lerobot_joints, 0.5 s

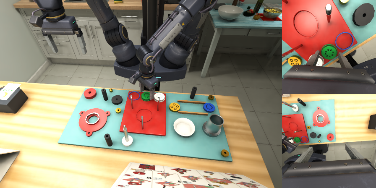R joints 4 6 9 83 -21 93 4, 409 -295 1172, 0 0 -100, 1 -100 0, 110. L joints -26 38 11 110 -32 49 16, 371 7 914, 0 0 -100, -68 -73 0, 63. Torso joints 513. Base. Camera 912 59 1495, -67 -10 -73, -12 99 -3
{"right_j1.pos": 3.5, "right_j2.pos": 5.9, "right_j3.pos": 8.9, "right_j4.pos": 82.8, "right_j5.pos": -20.7, "right_j6.pos": 92.8, "right_j7.pos": 3.8, "right_grip.pos": 100, "left_j1.pos": -25.6, "left_j2.pos": 38.3, "left_j3.pos": 10.6, "left_j4.pos": 110.3, "left_j5.pos": -31.6, "left_j6.pos": 48.6, "left_j7.pos": 16.4, "left_grip.pos": 58, "t1.pos": 513.2, "forward.pos": 0.0, "left.pos": 0.0, "turn_left.pos": 0.0}

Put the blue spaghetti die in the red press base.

{"right_j1.pos": 3.5, "right_j2.pos": 5.9, "right_j3.pos": 8.9, "right_j4.pos": 82.7, "right_j5.pos": -20.7, "right_j6.pos": 92.8, "right_j7.pos": 3.8, "right_grip.pos": 100, "left_j1.pos": -15.5, "left_j2.pos": 26.0, "left_j3.pos": 7.1, "left_j4.pos": 115.0, "left_j5.pos": -28.5, "left_j6.pos": 50.7, "left_j7.pos": 11.3, "left_grip.pos": 61, "t1.pos": 513.2, "forward.pos": -0.1, "left.pos": -0.1, "turn_left.pos": 0.0}
